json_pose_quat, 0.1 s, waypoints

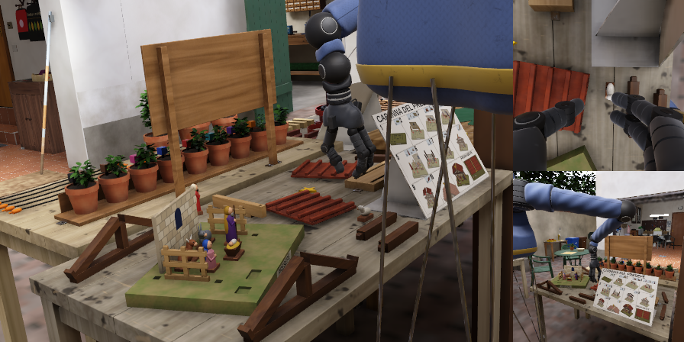R 578 -323 142, -1 -14 -99, -100 -4 1, 40, tips 0 -33 177, 15 29 178, -15 29 178. Base. Camera -355 817 554, 73 -64 -26, -67 -73 -9
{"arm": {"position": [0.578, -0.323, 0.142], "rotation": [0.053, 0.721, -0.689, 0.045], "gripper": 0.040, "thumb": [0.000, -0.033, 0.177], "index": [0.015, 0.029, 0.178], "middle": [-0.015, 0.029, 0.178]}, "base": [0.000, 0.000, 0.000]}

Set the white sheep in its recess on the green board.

{"arm": {"position": [0.554, -0.327, 0.139], "rotation": [0.062, 0.723, -0.686, 0.044], "gripper": 0.029, "thumb": [0.000, -0.027, 0.175], "index": [0.015, 0.020, 0.176], "middle": [-0.015, 0.020, 0.176]}}
